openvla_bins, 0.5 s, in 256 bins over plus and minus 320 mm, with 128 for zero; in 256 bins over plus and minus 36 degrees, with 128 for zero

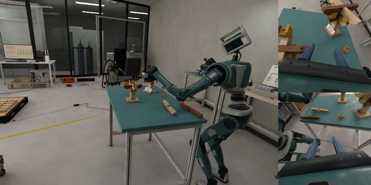R 666 -206 1707, -62 69 -38, -69 -25 68, 50. L 89 -105 1486, -10 35 93, 99 4 9, 64. Base. Camera 1325, 5 -95 -30

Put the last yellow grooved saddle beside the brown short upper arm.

128 128 128 128 128 128 115 161 147 158 128 165 140 148 128 128 128
